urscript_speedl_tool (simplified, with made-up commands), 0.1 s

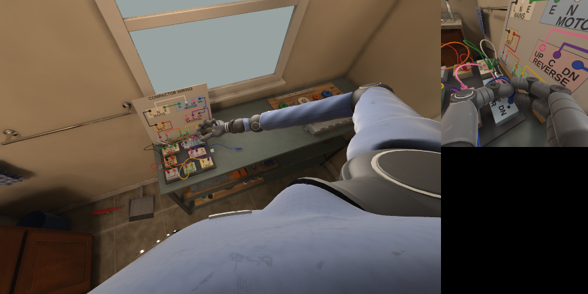R -135 780 586, -90 41 16, 18 0 98, 0, tips 0 -13 160, 15 2 159, -15 10 161. Base. Head -19 58. Camera 1734, 0 85 52, 100 0 0

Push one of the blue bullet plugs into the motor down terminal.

speedl(in_tool([-0.046, -0.010, 0.019, 0.00, 0.00, 0.00]), a=5)
rq_move(255)
set_thumb([0.000, 0.000, 0.000])
set_index([0.000, 0.000, 0.000])
set_middle([0.000, 0.000, 0.000])
set_base([0.000, 0.000, 0.00])
set_head([0.00, 0.00])
